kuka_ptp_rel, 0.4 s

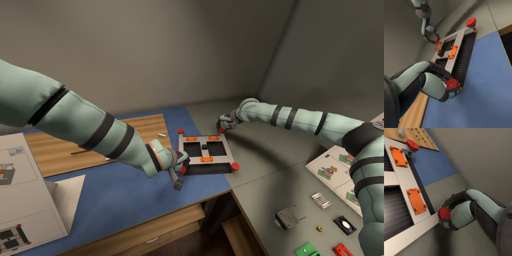R joints 82 73 -77 90 91 -49 37, 628 -287 46, 0 0 -100, 95 32 0, 22, tips 10 22 104, 22 56 105, 6 58 105. L joints 134 29 -125 115 50 -32 116, 448 -52 46, 0 0 -100, -72 69 0, 22, tips 17 -23 104, 20 -58 105, 5 -57 105. Torso joints 181. Base. Head -12 30. Camera 192 -21 483, 72 -18 -67, -20 -98 4

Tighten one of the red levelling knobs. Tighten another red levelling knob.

R: PTP_REL {A1 2.13, A2 -1.41, A3 -2.12, A4 3.68, A5 -11.90, A6 -10.02, A7 31.50}
R: GRIP(7.7)
R: SET_thumb({thumb_x 1.6, thumb_y 0.0, thumb_z 0.0})
L: PTP_REL {A1 -0.48, A2 1.59, A3 -2.46, A4 -3.11, A5 -8.63, A6 16.01, A7 -15.68}
L: GRIP(7.6)
